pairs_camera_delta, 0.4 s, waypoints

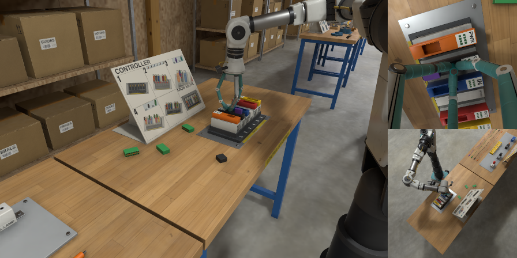R 143 -83 1072, -2 88 48, -20 -47 86, 9, tips 0 -8 196, 9 7 198, -11 8 198. Base. Camera 1398, 2 -88 -48

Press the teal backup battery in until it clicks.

position x=+1 y=+4 z=+2 rotation rx=-0.2 ry=+0.0 rz=-0.2 grip=-9 thumb thumb_x=+0 thumb_y=+8 thumb_z=-2 index index_x=-10 index_y=-8 index_z=-4 middle middle_x=+12 middle_y=-8 middle_z=-4 | base forward=+0 left=+0 turn_left=+0.0
